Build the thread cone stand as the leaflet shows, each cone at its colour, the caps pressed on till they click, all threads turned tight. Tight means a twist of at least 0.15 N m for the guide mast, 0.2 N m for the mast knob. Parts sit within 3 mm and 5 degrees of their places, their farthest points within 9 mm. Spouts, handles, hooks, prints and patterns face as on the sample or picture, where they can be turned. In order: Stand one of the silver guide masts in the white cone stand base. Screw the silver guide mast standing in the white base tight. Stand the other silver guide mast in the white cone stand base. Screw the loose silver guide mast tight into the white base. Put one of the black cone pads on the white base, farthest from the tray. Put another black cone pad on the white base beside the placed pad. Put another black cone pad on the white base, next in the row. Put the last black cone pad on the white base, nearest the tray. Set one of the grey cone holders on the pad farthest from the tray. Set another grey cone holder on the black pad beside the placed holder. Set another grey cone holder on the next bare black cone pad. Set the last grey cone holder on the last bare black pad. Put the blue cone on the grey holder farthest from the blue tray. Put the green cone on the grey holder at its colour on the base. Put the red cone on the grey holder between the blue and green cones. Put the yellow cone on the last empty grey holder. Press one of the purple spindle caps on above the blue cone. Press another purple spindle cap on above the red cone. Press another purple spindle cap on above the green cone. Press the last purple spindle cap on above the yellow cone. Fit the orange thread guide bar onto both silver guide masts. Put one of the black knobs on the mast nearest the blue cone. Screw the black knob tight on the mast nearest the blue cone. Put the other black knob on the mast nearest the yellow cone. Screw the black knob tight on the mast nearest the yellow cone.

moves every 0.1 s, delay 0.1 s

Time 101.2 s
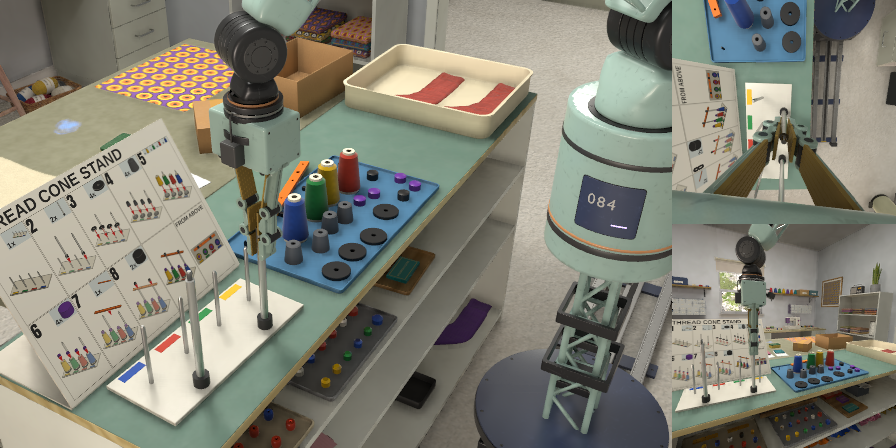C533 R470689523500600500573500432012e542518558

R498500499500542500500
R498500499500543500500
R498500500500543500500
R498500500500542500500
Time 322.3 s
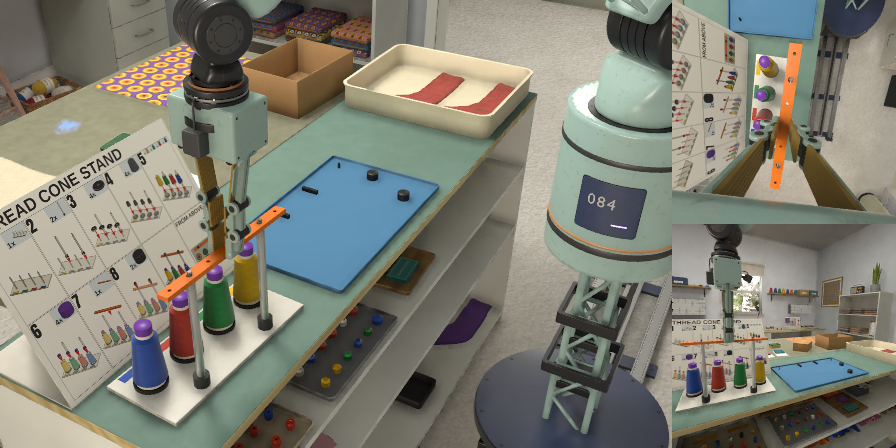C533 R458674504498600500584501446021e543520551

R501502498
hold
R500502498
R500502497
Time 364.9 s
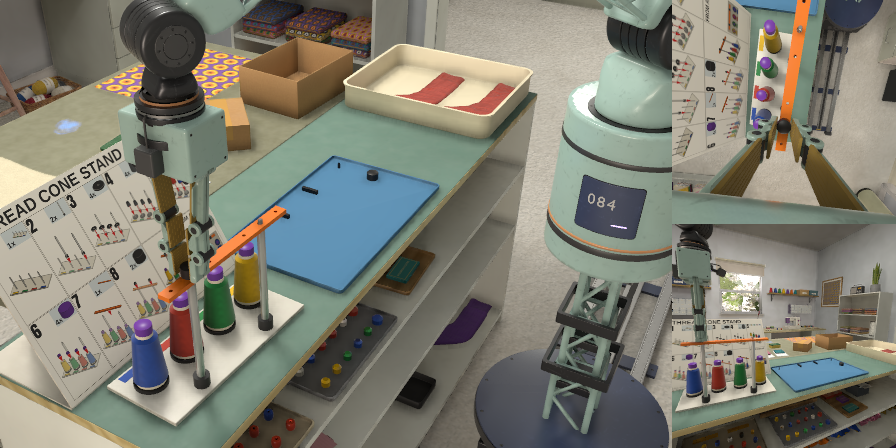C533 R447672486500600500581500441026e537534542

R500500501501543501500
R500500500501543501500
R500500501501542500500
R500500501501542500500
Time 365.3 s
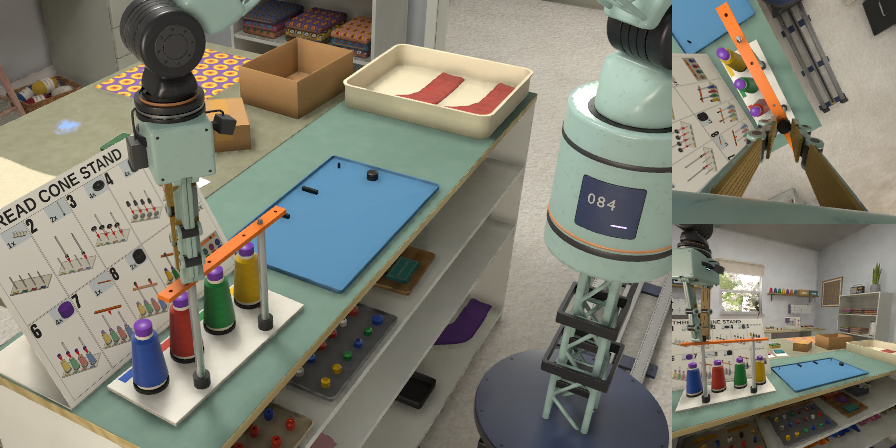C533 R447672486500600499531499405026e537534542

R500500501501542501500
R500500500501543500500
R500500500501543500500
R500500500501542500500
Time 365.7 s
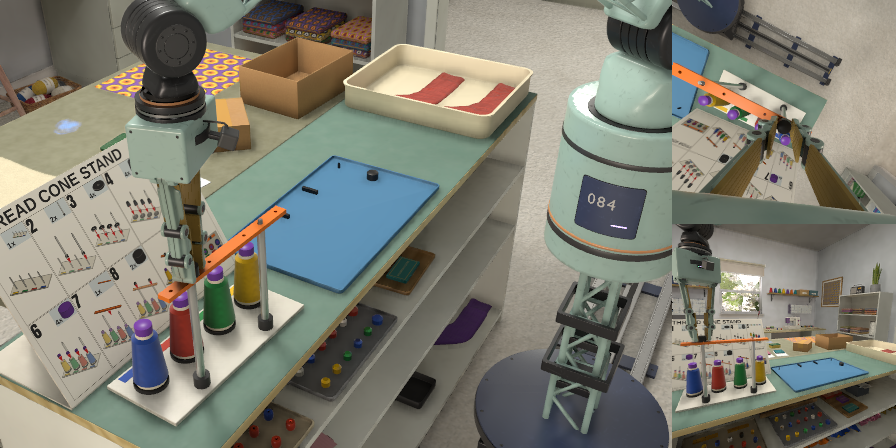C533 R447672486500600499478499402026e537534542

R501500501501542500500
R500500501501542500500
R500500500501543500500
R500500500501543499500
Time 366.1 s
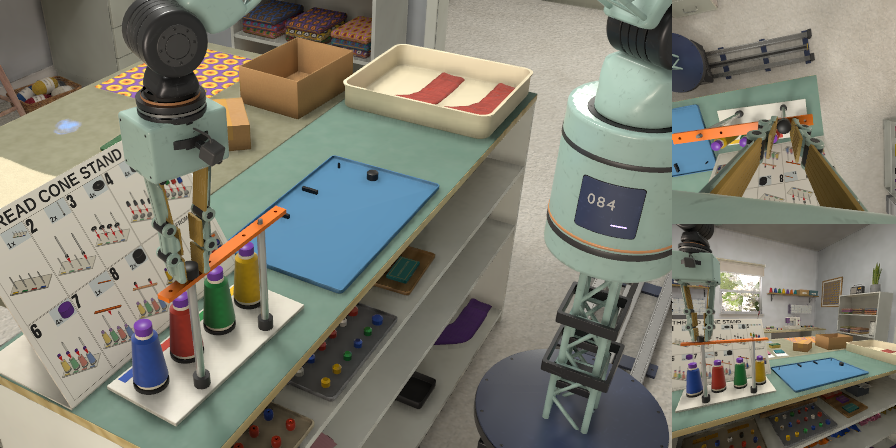C533 R447672487499600499420499439026e537533542

R500500500501543499500
R500500500500542499500
R500500500500542499500
R500500501500542499500
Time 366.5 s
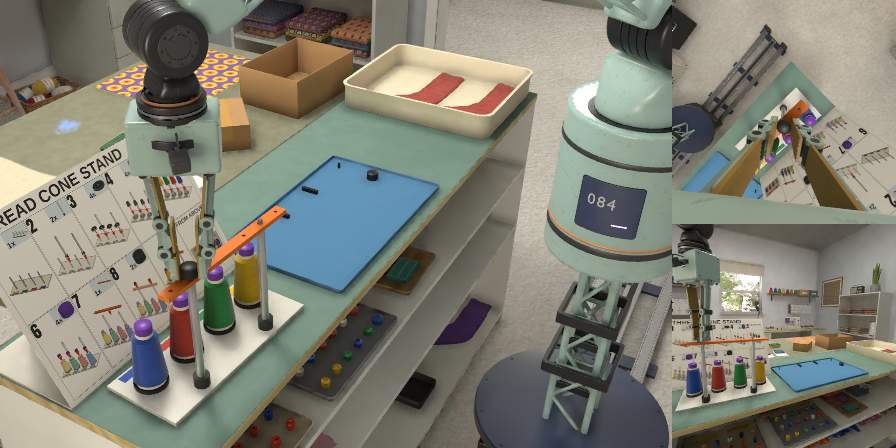C533 R447672486499600500401499490026e537533542

R500500500500542499500
R500500500500538499500
R500500500500531499500
R500500500500522499500
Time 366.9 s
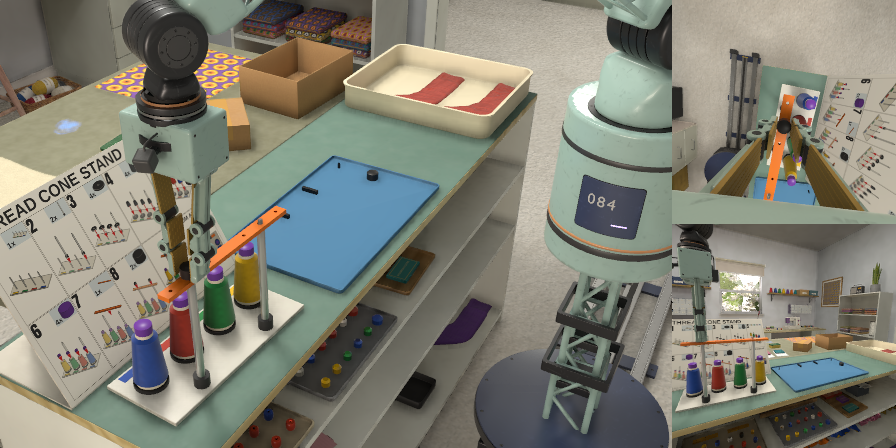C533 R447672486499600500416499554026e537534541

R500500501499514499500
R500500501499507499500
hold
R500500500500501499500
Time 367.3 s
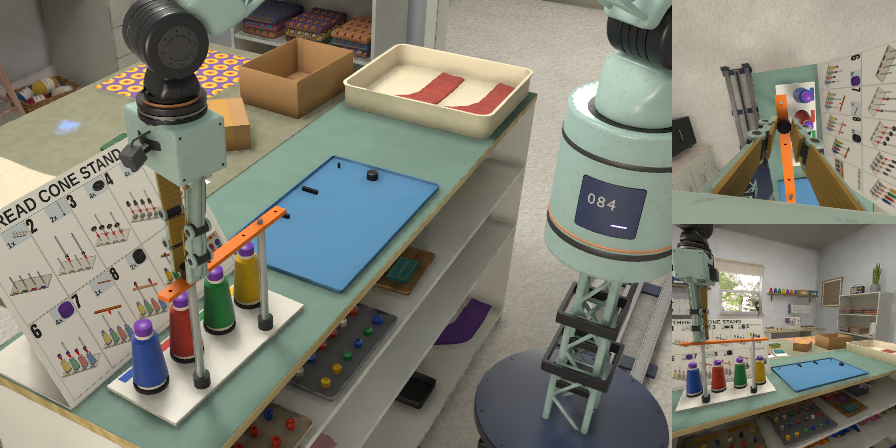C533 R447672486499600500431499572026e537534541

hold
hold
R500500501499499499510
hold
